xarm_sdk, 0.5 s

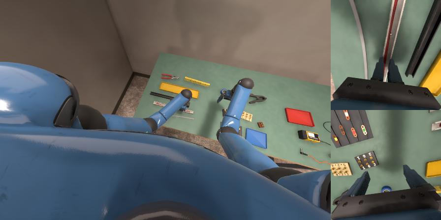R 579 -299 130, 0 0 -100, 0 100 0, 94. L 480 -2 29, 0 -1 -100, 100 2 0, 16. Camera 86 17 867, 38 12 -92, 30 -95 0
right.set_servo_cartesian([579.1, -299.3, 130.1, -180.0, 0.0, 180.0])
right.set_gripper_position(850)
left.set_servo_cartesian([480.3, -1.6, 28.8, 179.8, 0.5, 91.3])
left.set_gripper_position(145)

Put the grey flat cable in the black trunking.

left.set_servo_cartesian([462.9, 6.0, 71.3, 179.8, 0.5, 94.1])
left.set_gripper_position(289)
